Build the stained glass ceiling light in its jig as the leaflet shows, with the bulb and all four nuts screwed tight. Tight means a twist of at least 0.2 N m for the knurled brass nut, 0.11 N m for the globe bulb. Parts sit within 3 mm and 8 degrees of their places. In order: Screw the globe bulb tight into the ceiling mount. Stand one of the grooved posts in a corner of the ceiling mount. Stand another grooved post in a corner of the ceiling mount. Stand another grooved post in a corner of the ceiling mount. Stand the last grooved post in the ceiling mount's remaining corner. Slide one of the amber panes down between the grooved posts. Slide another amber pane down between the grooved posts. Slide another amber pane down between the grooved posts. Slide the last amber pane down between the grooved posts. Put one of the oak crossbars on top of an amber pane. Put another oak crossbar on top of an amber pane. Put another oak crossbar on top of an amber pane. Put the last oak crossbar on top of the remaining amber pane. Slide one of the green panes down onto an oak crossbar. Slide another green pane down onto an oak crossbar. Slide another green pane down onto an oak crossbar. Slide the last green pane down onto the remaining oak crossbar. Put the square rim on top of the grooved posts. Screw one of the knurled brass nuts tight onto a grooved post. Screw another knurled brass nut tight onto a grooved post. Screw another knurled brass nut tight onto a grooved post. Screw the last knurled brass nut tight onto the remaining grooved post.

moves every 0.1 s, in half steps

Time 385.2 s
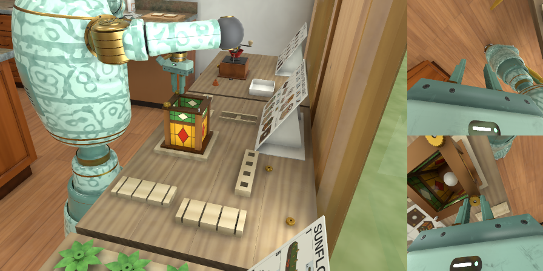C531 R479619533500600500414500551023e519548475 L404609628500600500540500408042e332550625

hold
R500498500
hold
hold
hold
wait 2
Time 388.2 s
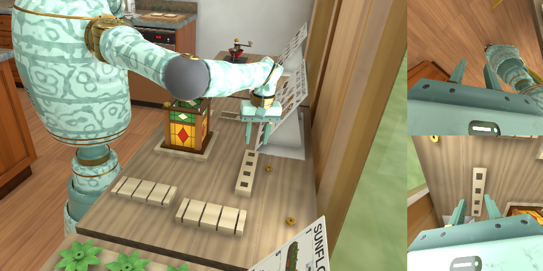C531 R544625446499600501400499497042e491554399 L404609628500600500540500408042e332550625

R572560404498482496500
R567570410498482496500
R559580419498482496500
R547582437498484496500
R532576459498488496500e532522536
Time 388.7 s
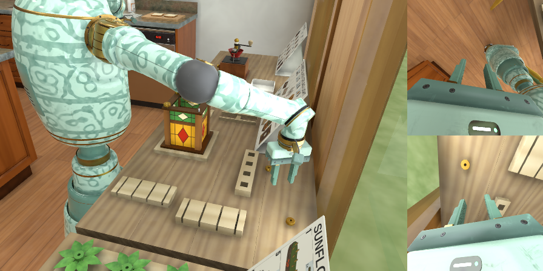C531 R560645425499600501402499480042e498558405 L404609628500600500540500408042e332550625

R517560478498492496500e526518529
R507540490
R501520496
hold
R500500500
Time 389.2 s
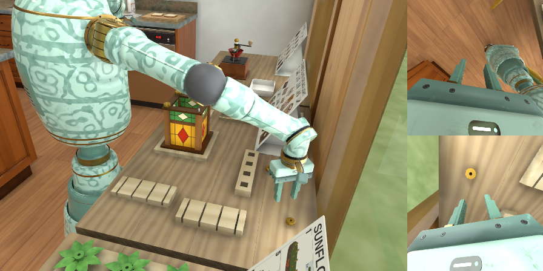C531 R562654422500600500403500477042e501561410 L404609628500600500540500408042e332550625

hold
R500500500
hold
hold
R502500501
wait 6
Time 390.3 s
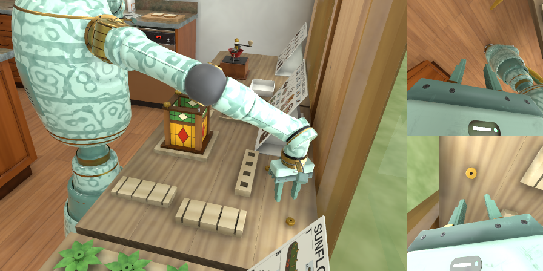C531 R563654422500600500403500477042e502561410 L404609628500600500540500408042e332550625

R501504484500498500500
R506508466
R509514451
R510520446
R509528458
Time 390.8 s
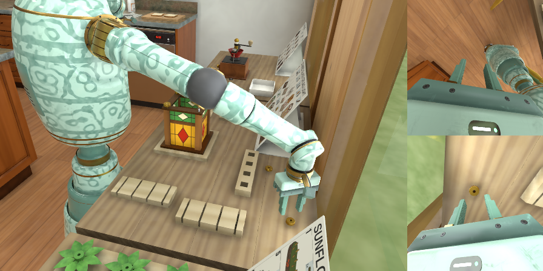C531 R565659411500600501403500476042e503564412 L404609628500600500540500408042e332550625

R505534474
R502534489
R502528497
R501514498
hold
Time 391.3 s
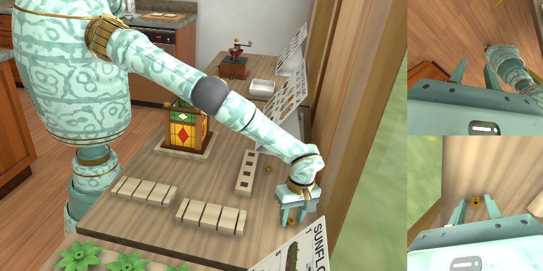C531 R565666409500600501403500476042e505571417 L404609628500600500540500408042e332550625

hold
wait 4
R498504499
R499506502498500499500
hold
R500500500
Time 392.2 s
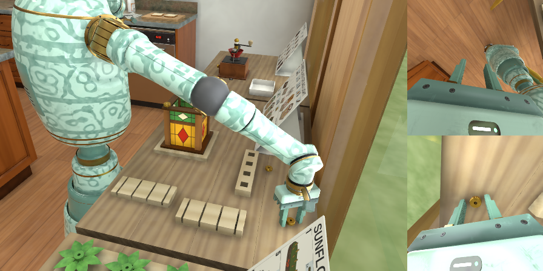C531 R565667409500600500403500476042e505571417 L404609628500600500540500408042e332550625

hold
R498498499500500500460
R500498500500500500460
R500500500500500500460
hold
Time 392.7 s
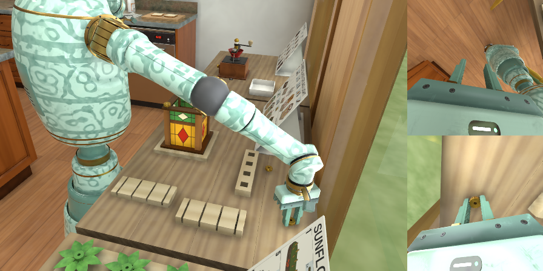C531 R565666409500600500403500476023e505571417 L404609628500600500540500408042e332550625

hold
hold
R497484501500496500500
R494464506500490500500
R481440521502476501500
R465422542501462503500
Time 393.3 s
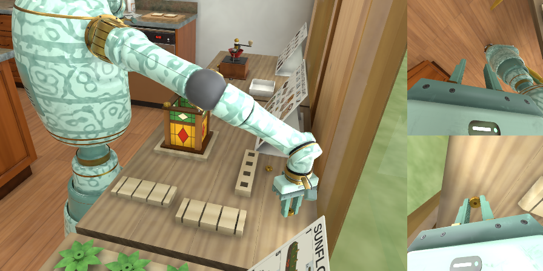C531 R563659411500600500406500467023e502565411 L404609628500600500540500408042e332550625

R451416563501454503500
R440418578501450503500
R433426585501448503500
R431430589501448503500
R430436593501450503500
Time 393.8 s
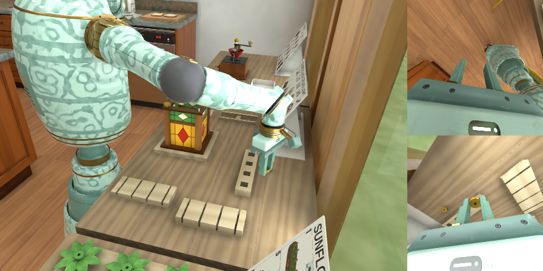C531 R546635434501600499435500424023e490555397 L404609628500600500540500408042e332550625

R429440595502450504500
R427442598502448504500
R424446599501448503500
R424450599501448503500
R424452599501448503500
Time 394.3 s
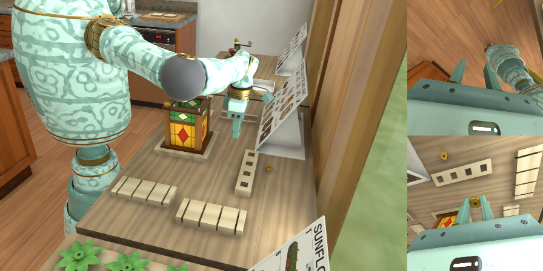C531 R526620461501600500478500402023e490553398 L404609628500600500540500408042e332550625

R425456601501448503500
R424460603501446503500e556498552
R421466604501442503500e564492567
R423472600499440502500e568490582
R429486592499438502500
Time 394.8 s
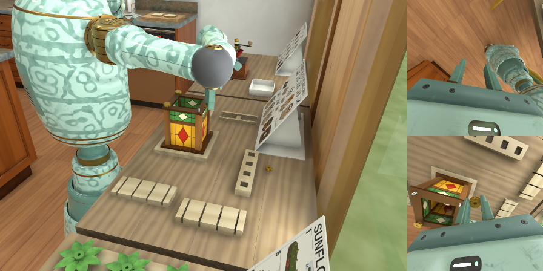C531 R506611488501600499531499405023e505552413 L404609628500600500540500408042e332550625

R440502578501442503500
R463518548502460501500
R482524519502476501500
R494518506
hold
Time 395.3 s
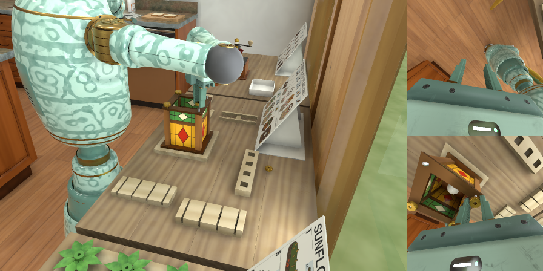C531 R499615497500600500556500417023e512555426 L404609628500600500540500408042e332550625

hold
hold
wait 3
R501500498
R504502498
R504504498
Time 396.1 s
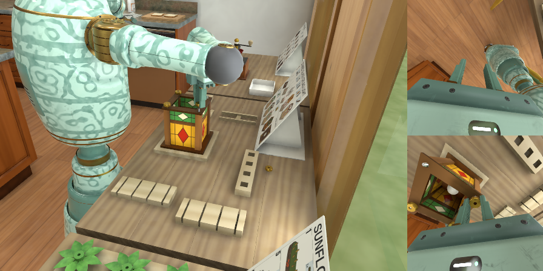C531 R499615497500600500555500417023e512555425 L404609628500600500540500408042e332550625

R501506498
R498506499
R497506498
R498508499
R500510500
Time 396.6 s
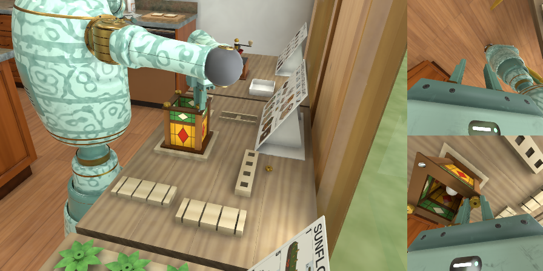C531 R499617496500600500555500417023e512556425 L404609628500600500540500408042e332550625

hold
L500500500
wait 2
R501502498
R501504498
R501504498
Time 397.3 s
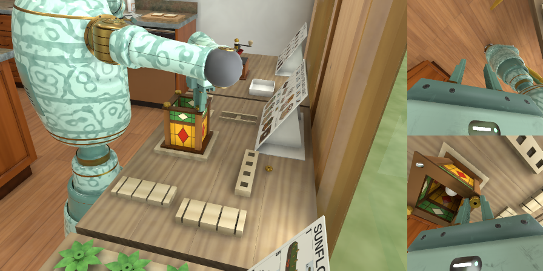C531 R499619496500600500555500417023e512557425 L403609628500600500540500408042e332550625

R501504498
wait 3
R501502498
hold
R501504498
hold
hold
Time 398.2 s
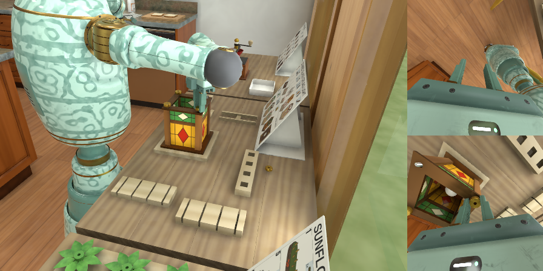C531 R499619496500600500555500417023e512557425 L403609628500600500540500408042e332550625

R501504498500544500500
R501504498498590499500
R502504497498606499500
R502504497500608500500
R502504497498608499500
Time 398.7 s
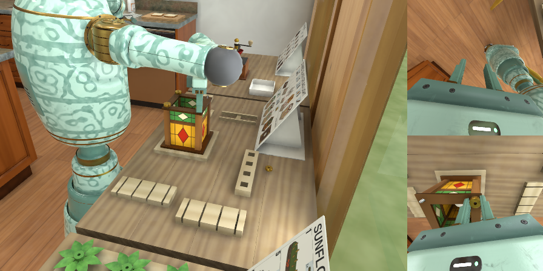C531 R499619496500600500485500401023e512556425 L403609628500600500540500408042e332550625

R501504498498610499500
R499504497500608500500
R499504497499608502500e501488503
R499504497499608502500
R499504497499608502500
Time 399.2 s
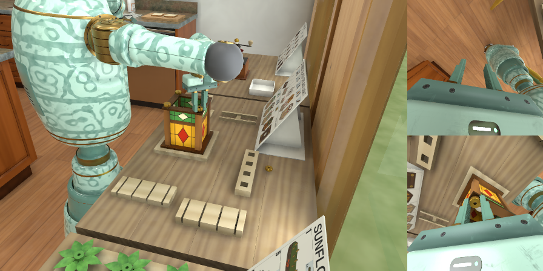C531 R499619496500600501407500462023e512553425 L403609628500600500540500408042e332550625

R499504497499608502500
R498504499499610502500
R498504499499608502500
R498504499499608502500
R500504500499608502500
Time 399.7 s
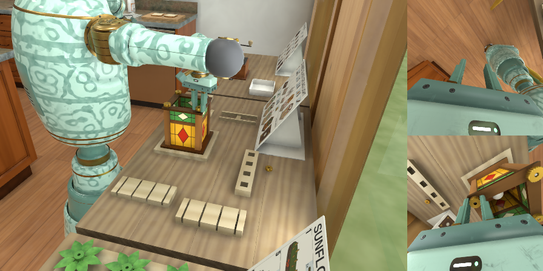C531 R499620496501600500420500560023e513551426 L403609628500600500540500408042e332550625

R500504500499608502500
R500504500499608502500e503486507
R500504500499608502500
R500504500500608500500
R500504500500602500500
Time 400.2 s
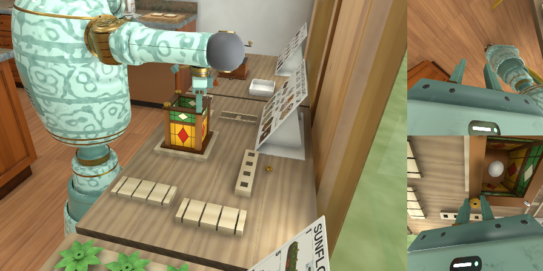C531 R499620496500600500509500600023e513548427 L403609628500600500540500408042e332550625

R500504500500564500500
R500504500500522500500
hold
hold
R500504500500500500510
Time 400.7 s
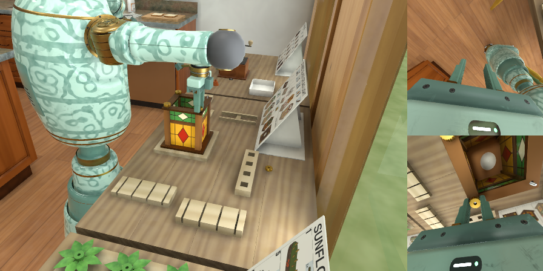C531 R499620496500600500537500593023e513547427 L403609628500600500540500408042e332550625

hold
hold
hold
R498498499500476500500
R500498500500430500500
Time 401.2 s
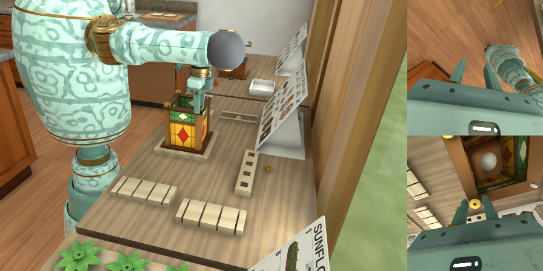C531 R499620496500600500530500595033e513547427 L404609628500600500540500408042e332550625

R500500500500400500500
R500500500502390501500
R498498499500390500500
R498498499500390500500
R500498500500390500500
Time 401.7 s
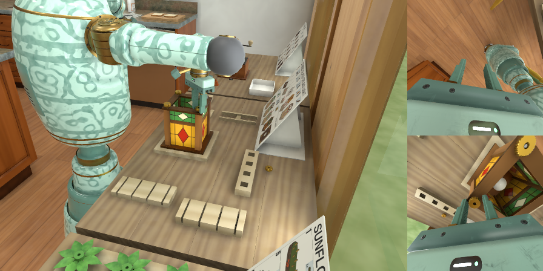C531 R499620496500600500434500575033e513550427 L404609628500600500540500408042e332550625

R501500498500390500500
R500500500500390500500e500504500
R500500500500392500500
R500498500500390500500
R499498497500390500500
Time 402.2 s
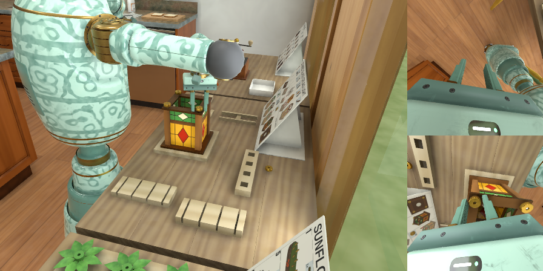C531 R499620496500600500402500480033e513553426 L403609628500600500540500408042e332549625

R499498497502390501500
R500500500502390501500
R500500500501390498500
R500500500501390498500
R500498500500390500500
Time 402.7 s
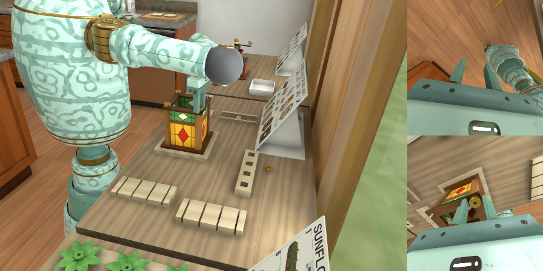C531 R499620496500600500469500405033e512556425 L404609628500600500540500408042e332550625

R500498500500390500500e501504498
R498500499500390500500
R498498499500390500500
R500498500502390501500
R501500498502390501500
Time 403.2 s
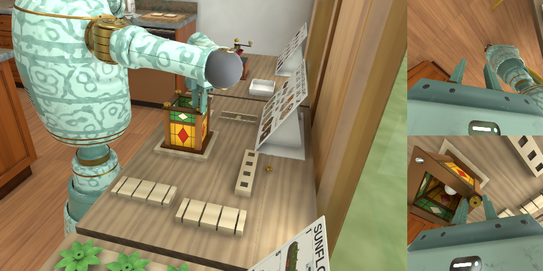C531 R499619496500600500568500427033e512558425 L404609628500600500540500408042e332550625

R501500498500390500500
R500498500501390498500
R500498500502390501500e498504499
R498500499502390501500
R498500499500416500500
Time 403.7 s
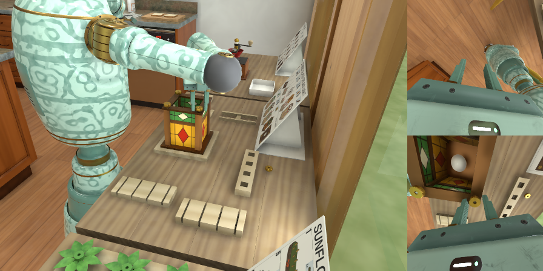C531 R499619496500600500597500523033e512560425 L404609628500600500540500408042e332550625

R500498500500460500500
R500498500500490500467
hold
hold
hold
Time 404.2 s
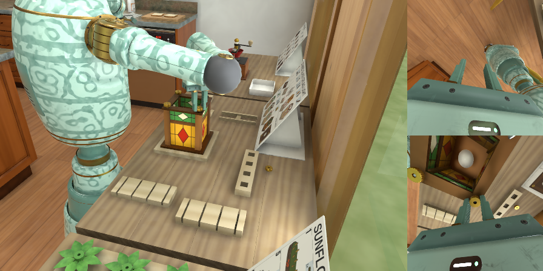C531 R499619496500600500592500540023e512561425 L404609628500600500540500408042e332550625

R500500500500526500500
R500500500500572500500
R500500500500600500500
R500500500500608500500
R500500500498610499500
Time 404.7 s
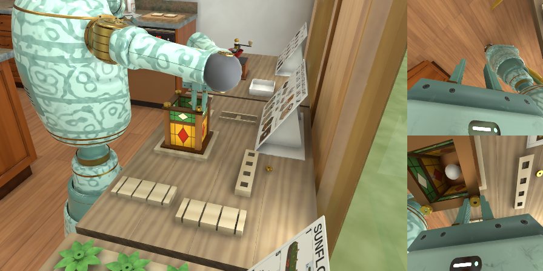C531 R499619496500600500597500474023e512559425 L404609628500600500540500408042e332550625

R500500500498610499500
R500500500500612500500
R501500498500610500500
R501500498498610499500e503482499
R501500498498612499500
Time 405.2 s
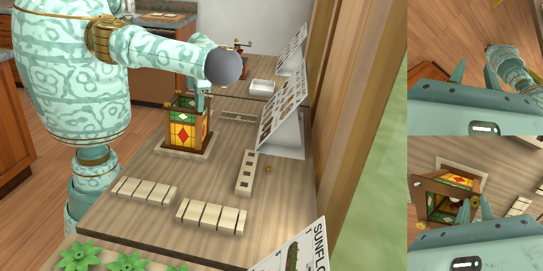C531 R499619496500600500526500403023e512556425 L403609628500600500540500408042e332550625

R501500498498612499500
R501500498498610499500
R501500498497610501500
R501500498497610501500
R501500498497610501500
